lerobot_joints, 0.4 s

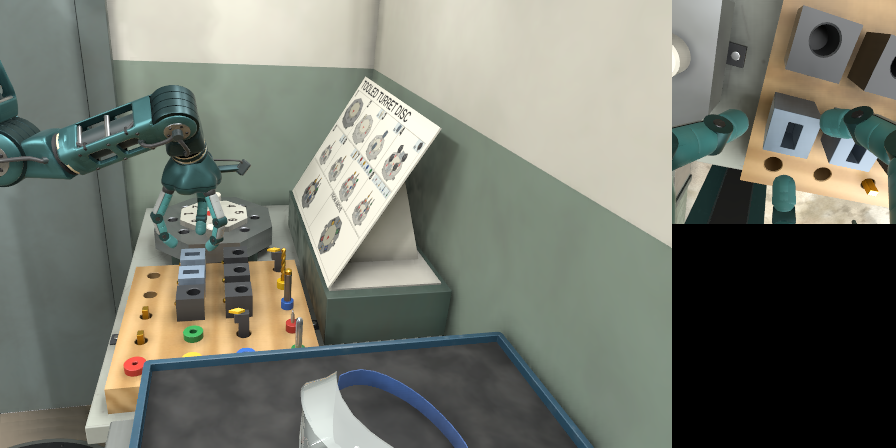R joints -1 8 106 40 -106 108, 416 71 962, 0 -3 -100, -4 -100 3, 59, tips 0 -37 152, 33 19 152, -33 19 152. Torso joints 823. Base. Camera 636 -767 1387, 3 91 -42, 100 0 6
{"j1.pos": -1.2, "j2.pos": 7.6, "j3.pos": 105.7, "j4.pos": 40.1, "j5.pos": -105.9, "j6.pos": 107.7, "grip.pos": 40, "thumb_x.pos": 0.0, "thumb_y.pos": -37.5, "thumb_z.pos": 152.3, "index_x.pos": 32.6, "index_y.pos": 18.8, "index_z.pos": 152.4, "middle_x.pos": -32.5, "middle_y.pos": 18.8, "middle_z.pos": 152.2, "t1.pos": 822.5, "forward.pos": 0.0, "left.pos": 0.0, "turn_left.pos": 0.0}

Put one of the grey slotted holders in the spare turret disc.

{"j1.pos": 0.8, "j2.pos": 7.0, "j3.pos": 98.8, "j4.pos": 41.2, "j5.pos": -104.5, "j6.pos": 97.6, "grip.pos": 40, "thumb_x.pos": 0.0, "thumb_y.pos": -37.6, "thumb_z.pos": 152.3, "index_x.pos": 32.6, "index_y.pos": 19.0, "index_z.pos": 152.3, "middle_x.pos": -32.7, "middle_y.pos": 18.9, "middle_z.pos": 152.2, "t1.pos": 822.5, "forward.pos": 0.2, "left.pos": 0.0, "turn_left.pos": 0.0}
